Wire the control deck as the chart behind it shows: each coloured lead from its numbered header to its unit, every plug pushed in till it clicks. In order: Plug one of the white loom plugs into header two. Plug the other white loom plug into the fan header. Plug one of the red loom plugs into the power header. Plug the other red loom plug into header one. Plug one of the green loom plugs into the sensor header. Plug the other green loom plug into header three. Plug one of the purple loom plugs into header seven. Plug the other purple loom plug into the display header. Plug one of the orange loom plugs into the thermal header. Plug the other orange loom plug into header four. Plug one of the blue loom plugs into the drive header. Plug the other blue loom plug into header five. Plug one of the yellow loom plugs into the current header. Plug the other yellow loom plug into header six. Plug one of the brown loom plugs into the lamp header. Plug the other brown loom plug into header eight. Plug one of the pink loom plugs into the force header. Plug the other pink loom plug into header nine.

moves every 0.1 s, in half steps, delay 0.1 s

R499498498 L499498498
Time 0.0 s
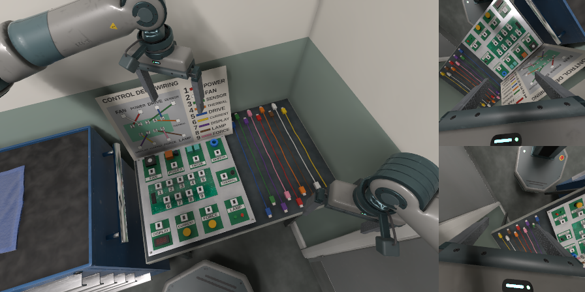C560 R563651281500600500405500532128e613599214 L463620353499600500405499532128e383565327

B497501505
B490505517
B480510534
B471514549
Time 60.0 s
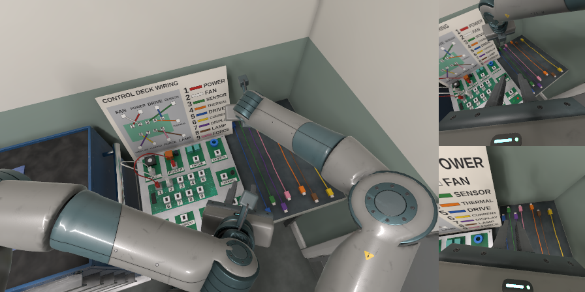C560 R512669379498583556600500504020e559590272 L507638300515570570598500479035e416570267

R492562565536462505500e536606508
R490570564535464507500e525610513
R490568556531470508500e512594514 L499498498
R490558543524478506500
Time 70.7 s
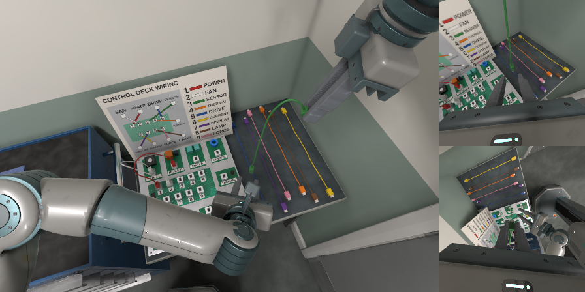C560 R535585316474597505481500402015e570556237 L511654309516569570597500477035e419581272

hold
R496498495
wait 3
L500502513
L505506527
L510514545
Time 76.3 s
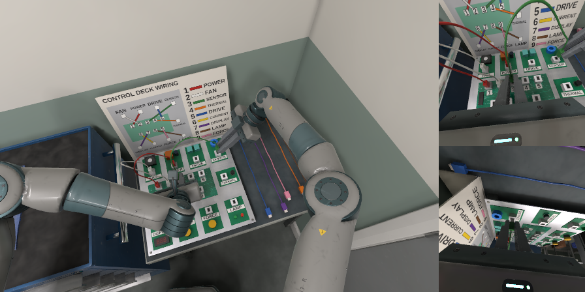C560 R488685352439577481529500404015e550617283 L453684325479571567596500529011e392594283

R497514497 L499516498
R499518498 L499518498
R499522498 L499522498e510514502
R499526498 L499524498
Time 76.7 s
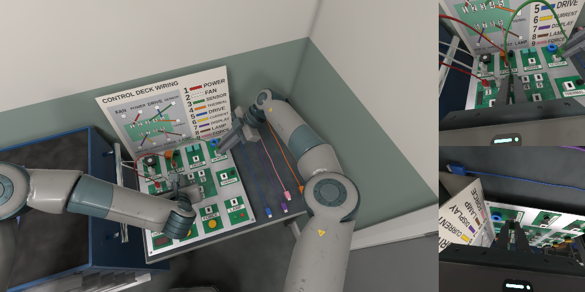C560 R488686352438576482529501404015e550618283 L453685325479570568596500529011e393596283

hold
R502524499
hold
hold
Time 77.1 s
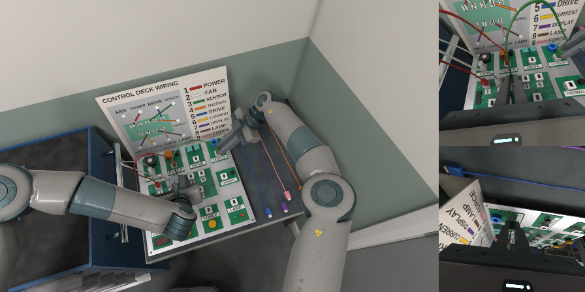C560 R488688352437576481529501404015e549620284 L453687325479570569596500529011e394596283

R500506497499500496514 L497510500496500498514
R500502497499500496511 L497506500496500498511
R499490498 L498490501
R500478497 L500480494
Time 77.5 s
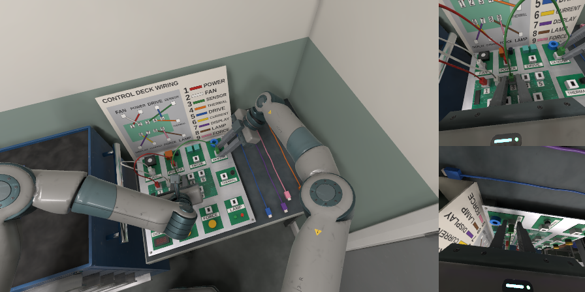C560 R488690353438576481529500404026e549620284 L453689325479571567596500530022e394597283

R514468498 L504474486
R531456502502498499497 L507468475
R561438500503492495500e494470500 L514460461
R587424494505486488495 L523450451
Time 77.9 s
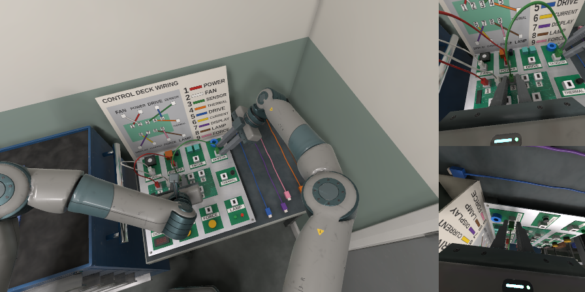C560 R490686353439577481529500404023e550618283 L453685324479571567596500529022e394595283

R608414484507480481500 L535444443
R618412477509478477495 L543442439
R621414472510474475500 L550444438
R619416469513470473500 L551446440
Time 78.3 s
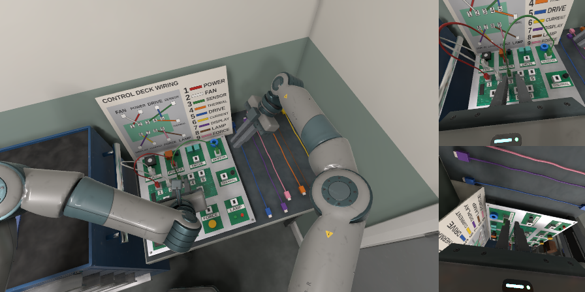C560 R505674352447582479538501407013e552609281 L458678316480571567596500529022e398590281

R606420467514468470500 L552448441e553468478
R589422465517466467497 L554448443
R565428465519464467500 L555446442
R545432466521462469500 L557446443
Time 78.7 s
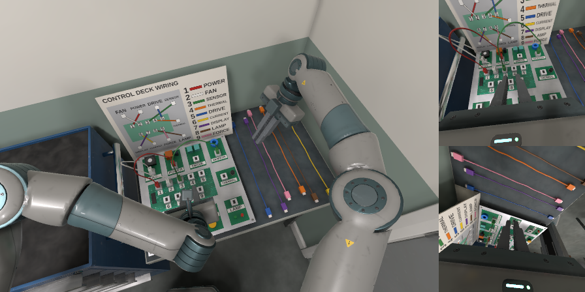C560 R523661348463590478552501415009e556599277 L467669307479571567596500529022e406585278

R525440468522462470500e515430463 L556444446500502500500
R508444469523464472500 L556442449
R494448468526464472500 L554440453500506500500
R484452472527464474504 L553436457500508500500
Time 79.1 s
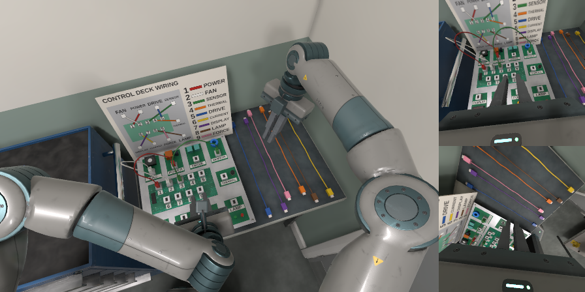C560 R529652343482597484568501427009e560587270 L476661299480571567596500529022e414580273

R476458473529464475500 L555432463500510500500
R470462478529464478500 L553426470502512499497
R470470486530464479500 L551424480503516500497
R471478494531464481504 L548420488503520500500
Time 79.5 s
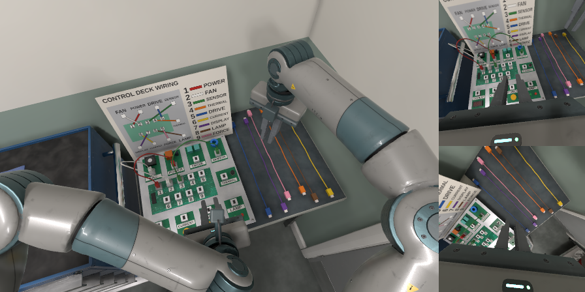C560 R526645339498600498581500442013e563578263 L485651293483571568597500524019e419575269

R474490504532464483500 L546420498503524500500
R476500515534464484500 L545422506502526499504
R478512527534464487500 L546434513502530499500
R482522540534462487503 L548450519502532499504
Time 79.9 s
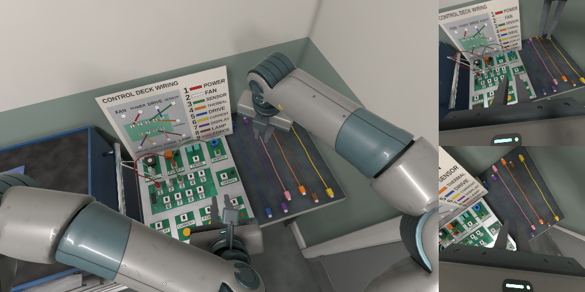C560 R522643339507599515591500459017e566574259 L493639292491570571599500513023e419569266

R486534554535462488500e516518500 L548474525503532500500
R489546567536464490500 L549496529503532500507
R491560582537464494500e522556516 L547514533502532499500
R496574593537464494504e527582525 L544526533502532499500
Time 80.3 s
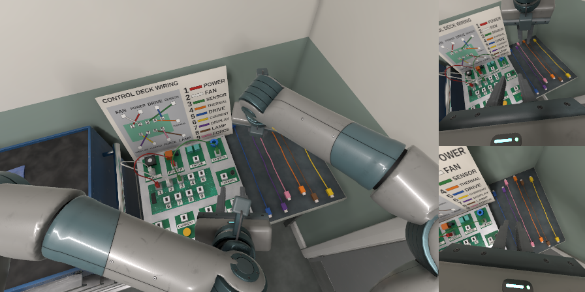C560 R520648347508593535598500478020e568575258 L501633296503570571600500496034e418569266

R498584605537464497500 L536528527502528499500
R500590611538464499500 L528522520502522499500
R499592612540462500500 L516514510
R499596609539462503504 L505506503502506499503
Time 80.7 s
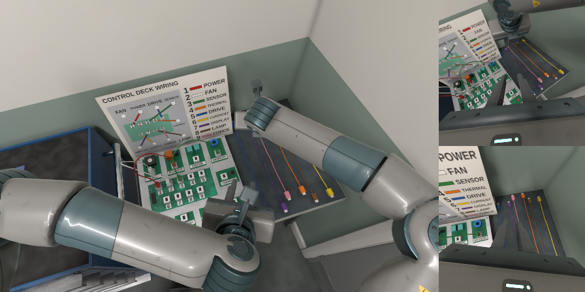C560 R520660363502585553600500497024e571588262 L507637301514570570598500481034e416573269

R498600605539464503500e508600528 L502500499
R494602597536466505500e499600530
R492590576531472505500
R490570553524478506500
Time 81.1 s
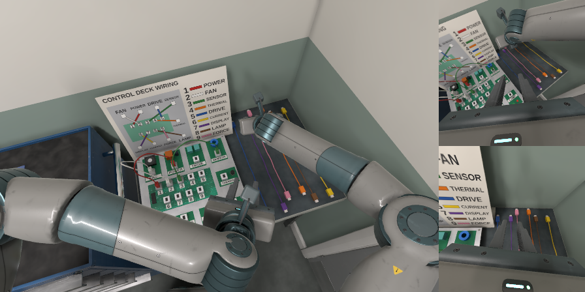C560 R519676380488572568599500517028e573602266 L508638302516569570598500478037e416574270

R494542529517486504500
R496518514
hold
hold
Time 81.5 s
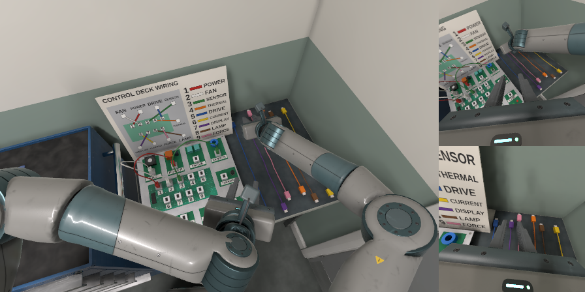C560 R518685387480565573596500527028e573612268 L508638302516569570598500478037e416574270

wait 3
R499498498
hold
R499498498
hold
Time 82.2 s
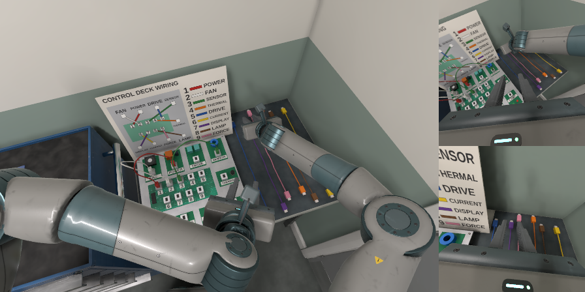C560 R518685388479564574596500527028e573612269 L508638302516569570598500478037e416574270

hold
R495514507
R492532518
R488554529500498500500
R488566535e455536536
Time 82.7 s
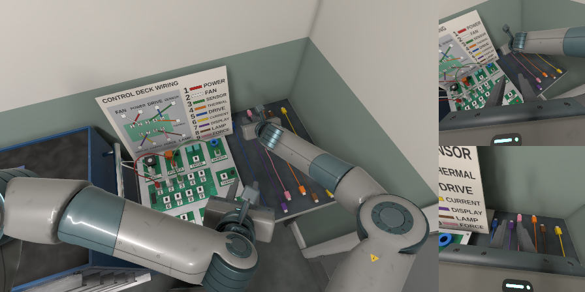C560 R518688389479564574596500527028e572614270 L508638302516569570598500478037e416574270

R489558530e456534535
R490542522502498499500e466524524
R494520511e479518515 Le500498500
Re490510506
